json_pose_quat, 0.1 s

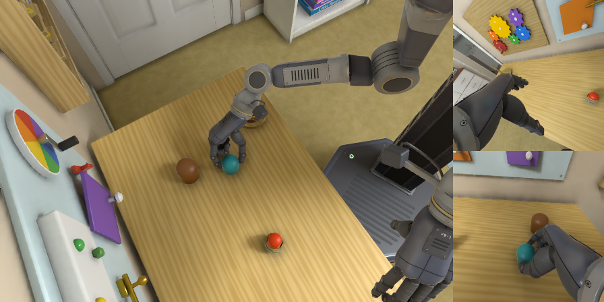R 399 -437 35, 35 41 -84, 77 -64 0, 27, tips 15 17 124, 15 74 126, 6 44 73, -10 40 65, -22 39 59. L 463 -47 289, 3 -7 -100, -97 -25 -1, 96, tips 15 12 123, 21 -106 124, 4 -106 125, -13 -107 122, -28 -104 102. Camera 659 -184 898, -30 -29 -91, -60 80 -6
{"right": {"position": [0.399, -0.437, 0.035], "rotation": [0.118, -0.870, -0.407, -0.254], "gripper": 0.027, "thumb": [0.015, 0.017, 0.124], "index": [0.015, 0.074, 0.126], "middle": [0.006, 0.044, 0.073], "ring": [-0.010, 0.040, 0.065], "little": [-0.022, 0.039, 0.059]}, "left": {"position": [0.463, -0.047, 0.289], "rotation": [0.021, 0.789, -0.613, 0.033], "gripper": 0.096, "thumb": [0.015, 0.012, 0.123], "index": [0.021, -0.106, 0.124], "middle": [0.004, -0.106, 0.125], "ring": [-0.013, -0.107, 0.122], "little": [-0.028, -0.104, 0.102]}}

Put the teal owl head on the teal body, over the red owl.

{"right": {"position": [0.399, -0.437, 0.036], "gripper": 0.011, "thumb": [0.015, 0.029, 0.122], "index": [0.016, 0.064, 0.124], "middle": [0.006, 0.044, 0.071], "ring": [-0.010, 0.040, 0.063], "little": [-0.021, 0.039, 0.056]}, "left": {"rotation": [0.021, 0.789, -0.613, 0.034]}}
